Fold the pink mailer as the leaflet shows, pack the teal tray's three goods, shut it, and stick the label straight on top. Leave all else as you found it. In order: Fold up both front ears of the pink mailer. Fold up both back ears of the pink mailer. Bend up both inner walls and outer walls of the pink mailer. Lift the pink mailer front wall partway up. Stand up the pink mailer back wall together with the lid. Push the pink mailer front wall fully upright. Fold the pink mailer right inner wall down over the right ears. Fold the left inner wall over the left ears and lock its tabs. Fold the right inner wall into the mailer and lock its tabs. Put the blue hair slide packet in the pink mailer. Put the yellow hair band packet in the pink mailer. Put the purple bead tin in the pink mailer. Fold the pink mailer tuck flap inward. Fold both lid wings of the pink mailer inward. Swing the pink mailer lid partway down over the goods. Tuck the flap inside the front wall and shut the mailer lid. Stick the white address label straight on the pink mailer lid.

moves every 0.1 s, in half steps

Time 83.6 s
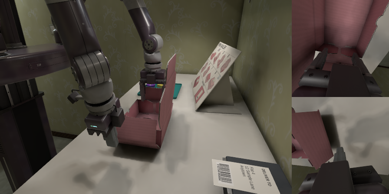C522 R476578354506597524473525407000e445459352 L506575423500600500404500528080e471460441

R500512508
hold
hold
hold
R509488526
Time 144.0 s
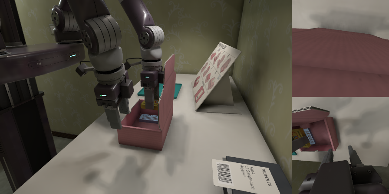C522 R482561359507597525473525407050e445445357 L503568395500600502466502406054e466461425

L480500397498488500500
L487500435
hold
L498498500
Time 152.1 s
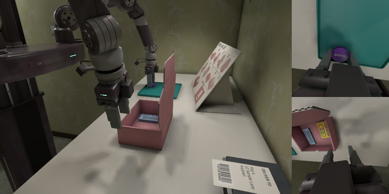C522 R482561360507597525473525407050e445446357 L507589520500600500470500405053e475472503

L498468500
L498444500
L496430498
L496448498
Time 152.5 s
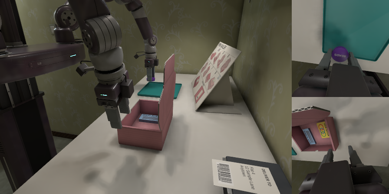C522 R482561360507597525473525407050e445446357 L507578520500600501470501405053e472463502

L498478498
hold
hold
L499474466500516500500
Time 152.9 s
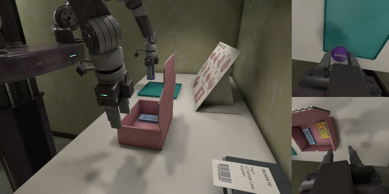C522 R482561360507597524473525407050e445446357 L507577519500600500469500405053e472462502

L501450428500532500500
L502458402500538500500
L504480392500538500500
L506492388500538500500
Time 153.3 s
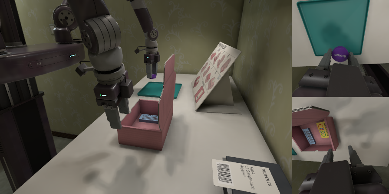C522 R482561360507597525473525407050e445446357 L508570499500600501444501417053e472454490

L504494390498540502500
L504494390498540500500
L504494390498538500500
L504494388498538500500
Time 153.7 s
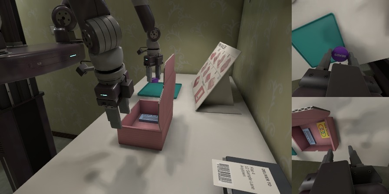C522 R482561360507597524473525407050e445445357 L509569479500600501426501433053e473452475

L503494386498540500500
L504494388498540500500
L504494390498538500500
L504494388498538500500
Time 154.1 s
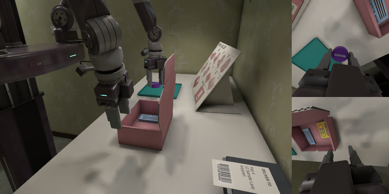C522 R482561360507597525473525407050e445445357 L510568453500600501408501460053e473451461

L500494388498538500500
L490496390498540500500
L482498391498538500500
L476500391498538500500
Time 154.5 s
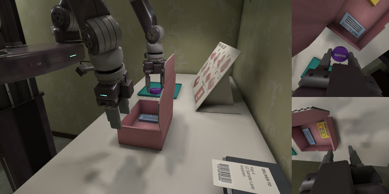C522 R482561360507597525473525407050e445445357 L508568430500600501401500487053e471453447

L474500391498538500500
L472502391500540502500
L472500391498540500500
L472500393498538500500
